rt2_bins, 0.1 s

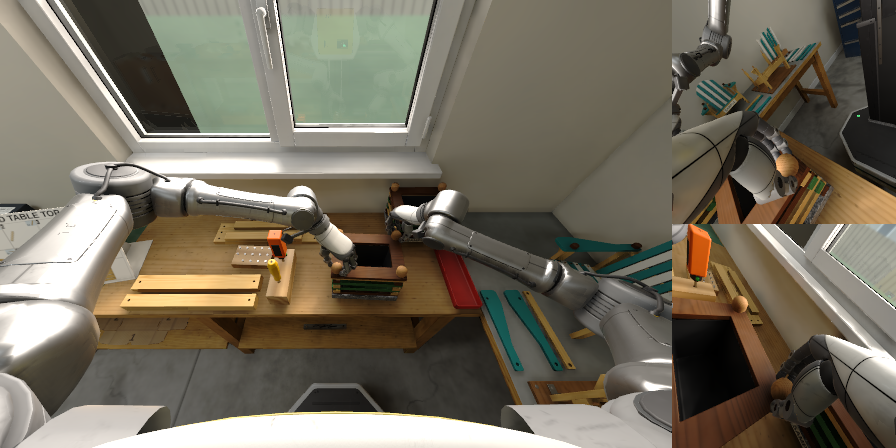R 605 -207 190, 0 -1 -100, 84 55 -1, 28, tips 15 29 134, 25 74 136, 6 73 136, -11 67 132. L 483 -4 191, 0 1 -100, 45 89 1, 27, tips 15 -29 134, 25 -73 135, 6 -72 135, -12 -68 131. Base. Head 0 49. Camera 135 -2 786, 66 0 -75, 0 -100 0

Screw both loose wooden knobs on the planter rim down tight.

0 128 128 128 128 128 166 173 128 128 128 128 129 127 128 128 128 128 128 128 127 128 128 127 127 164 174 128 128 128 128 128 128 128 128 128 128 128 128 128 128 128 128 128
